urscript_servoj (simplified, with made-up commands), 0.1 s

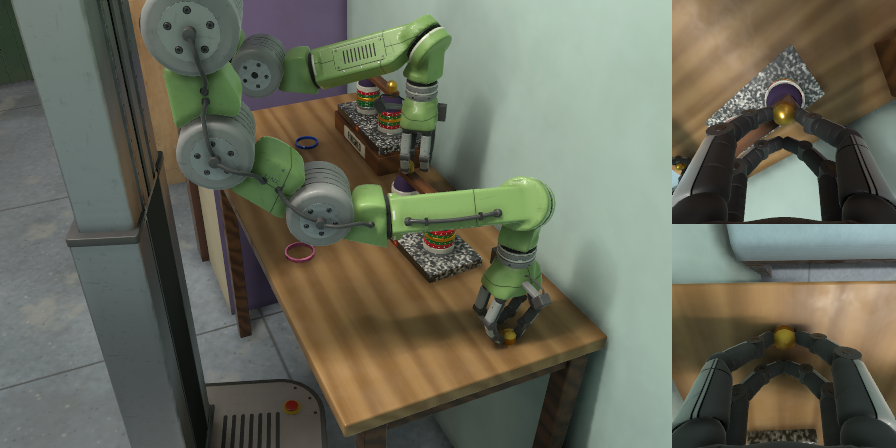R joints 0 3 36 54 143 113 -56, 531 -196 816, 0 0 -100, -95 -32 0, 18, tips 18 -16 147, 18 18 147, -18 5 142, -18 -6 143. L joints -9 -36 86 57 130 135 30, 432 139 946, 0 0 -100, 32 95 0, 18, tips 18 16 147, 18 -18 147, -18 -6 143, -18 5 143. Torso joints 779. Base. Camera 202 -999 1617, 5 82 -58, 100 -7 -2
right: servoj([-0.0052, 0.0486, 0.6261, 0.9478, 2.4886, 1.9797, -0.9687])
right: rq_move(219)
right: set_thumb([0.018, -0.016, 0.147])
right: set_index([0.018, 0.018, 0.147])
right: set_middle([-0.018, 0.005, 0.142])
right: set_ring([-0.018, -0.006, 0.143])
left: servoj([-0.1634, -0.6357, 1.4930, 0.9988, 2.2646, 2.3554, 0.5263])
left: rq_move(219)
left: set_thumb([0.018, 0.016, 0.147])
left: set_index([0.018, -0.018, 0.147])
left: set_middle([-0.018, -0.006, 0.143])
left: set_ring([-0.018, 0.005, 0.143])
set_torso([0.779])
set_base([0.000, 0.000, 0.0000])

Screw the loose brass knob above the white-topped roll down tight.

right: servoj([-0.0050, 0.0426, 0.6367, 0.9534, 2.4814, 1.9941, -0.9765])
right: rq_move(248)
right: set_thumb([0.018, 0.002, 0.139])
right: set_index([0.018, -0.008, 0.135])
right: set_middle([-0.018, -0.007, 0.136])
right: set_ring([-0.018, 0.006, 0.137])
left: servoj([-0.1877, -0.6612, 1.4996, 1.0315, 2.2516, 2.3746, 0.0312])
left: rq_move(250)
left: set_thumb([0.018, -0.002, 0.139])
left: set_index([0.018, 0.008, 0.136])
left: set_middle([-0.018, 0.007, 0.137])
left: set_ring([-0.018, -0.008, 0.136])
set_torso([0.776])
set_base([0.000, 0.000, 0.0002])
